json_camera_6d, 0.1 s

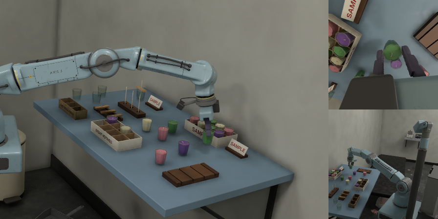R 154 64 1883, 13 94 32, -11 34 -93, 38. Base. Camera 806, 11 -93 -35
{"arm": {"position": [0.154, 0.064, 1.883], "rotation": [0.985, -0.089, -0.149, -0.111, 0.339, -0.934], "gripper": 0.038}, "base": [0.000, 0.000, 0.000]}

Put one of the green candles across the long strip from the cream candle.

{"arm": {"position": [0.138, 0.047, 1.880], "rotation": [0.985, -0.088, -0.149, -0.111, 0.338, -0.934], "gripper": 0.028}, "base": [0.000, 0.000, 0.000]}
